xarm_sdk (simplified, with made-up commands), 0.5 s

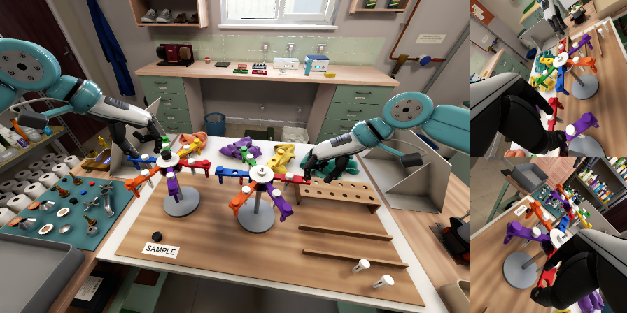R 478 -167 283, -1 1 -100, 9 100 1, 18, tips 15 24 125, 15 70 126, 6 43 74. L 421 267 370, 1 0 -100, -54 84 0, 18, tips 15 -24 124, 15 -70 125, 6 -43 74. Base. Head 8 41. Camera 132 12 631, 75 10 -65, 14 -99 0
right.set_servo_cartesian([477.6, -167.0, 282.6, 179.7, -0.3, 174.8])
right.set_gripper_position(161)
right.move_thumb(14.8, 23.6, 124.5)
right.move_index(15.5, 70.3, 125.7)
right.move_middle(6.1, 43.2, 74.2)
left.set_servo_cartesian([421.2, 267.4, 369.9, -179.8, 0.2, -147.2])
left.set_gripper_position(157)
left.move_thumb(15.0, -23.8, 124.0)
left.move_index(14.9, -69.9, 124.9)
left.move_middle(6.4, -43.4, 73.9)
base.move(0.0, 0.0, 0.0)
head.move(7.9, 40.8)

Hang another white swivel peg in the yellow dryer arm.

right.set_servo_cartesian([414.3, -254.6, 210.2, 180.1, -0.2, 177.9])
right.set_gripper_position(160)
right.move_thumb(14.9, 23.5, 124.5)
right.move_index(15.4, 70.1, 125.7)
right.move_middle(5.8, 42.9, 73.6)
left.set_servo_cartesian([421.2, 267.5, 370.2, -179.9, 0.3, -147.2])
left.move_thumb(15.1, -23.6, 124.0)
left.move_index(14.7, -69.7, 124.9)
left.move_middle(6.3, -43.7, 73.7)
base.move(-0.1, -0.1, 0.0)
